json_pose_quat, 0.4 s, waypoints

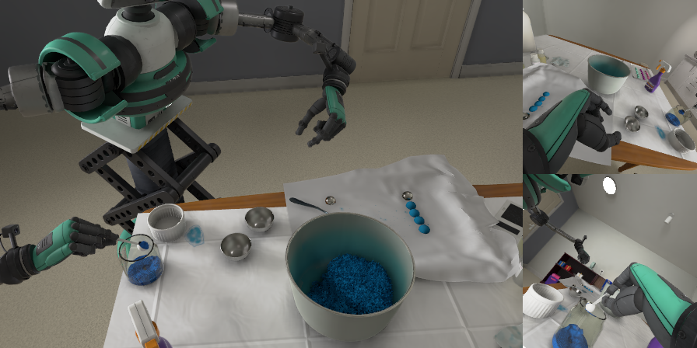R 258 -412 134, 55 63 -54, 37 40 84, 0, tips 16 40 124, 17 50 125, 6 45 63, -10 43 56, -22 42 51. L 510 12 185, -46 -64 -61, -82 58 2, 22, tips 15 -21 124, 15 -73 126, 7 -43 74, -10 -40 66, -22 -39 60. Camera 805 -731 763, -38 65 -66, 89 46 -5
{"right": {"position": [0.258, -0.412, 0.134], "rotation": [0.166, 0.314, 0.820, 0.449], "gripper": 0.000, "thumb": [0.016, 0.040, 0.124], "index": [0.017, 0.050, 0.125], "middle": [0.006, 0.045, 0.063], "ring": [-0.010, 0.043, 0.056], "little": [-0.022, 0.042, 0.051]}, "left": {"position": [0.510, 0.012, 0.185], "rotation": [0.395, 0.416, -0.795, 0.197], "gripper": 0.022, "thumb": [0.015, -0.021, 0.124], "index": [0.015, -0.073, 0.126], "middle": [0.007, -0.043, 0.074], "ring": [-0.010, -0.040, 0.066], "little": [-0.022, -0.039, 0.060]}}

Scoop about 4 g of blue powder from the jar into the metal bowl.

{"right": {"position": [0.250, -0.422, 0.156], "rotation": [0.196, 0.291, 0.767, 0.537], "thumb": [0.020, 0.056, 0.117], "index": [0.020, 0.034, 0.118], "middle": [0.006, 0.045, 0.062], "ring": [-0.011, 0.042, 0.056], "little": [-0.021, 0.042, 0.051]}, "left": {"position": [0.510, 0.012, 0.186], "middle": [0.007, -0.043, 0.073], "little": [-0.021, -0.039, 0.060]}}
